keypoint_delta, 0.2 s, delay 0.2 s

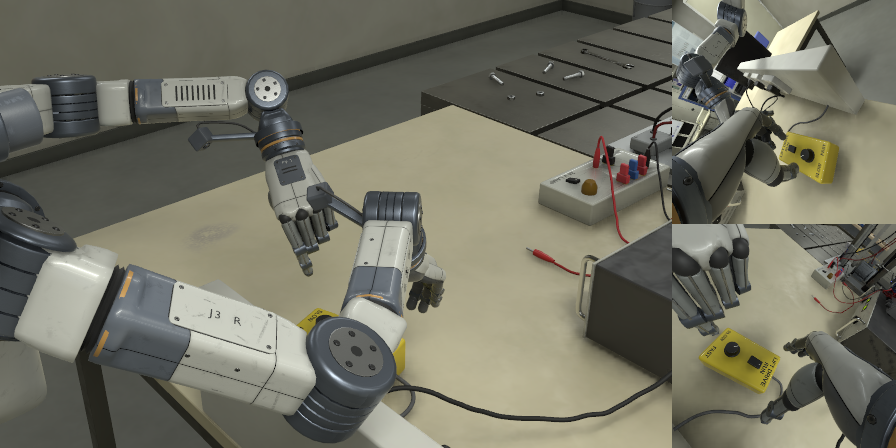R 47 658 942, -23 97 2, 51 10 85, 96, tips 15 -12 123, 21 102 125, 4 106 125, -13 107 122, -28 103 103. L -59 619 1027, 19 98 -3, -22 7 97, 26, tips 15 -18 124, 15 -75 125, 7 -44 74, -10 -40 65, -22 -39 60. Camera 1635, -1 48 87, 100 2 0

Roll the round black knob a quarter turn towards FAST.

R495464484502500502497500495t500500500i500504498m500500500r500499500l500502499 L481464511498501503500500494t500501500i500500500m500500500r500500500l501500499
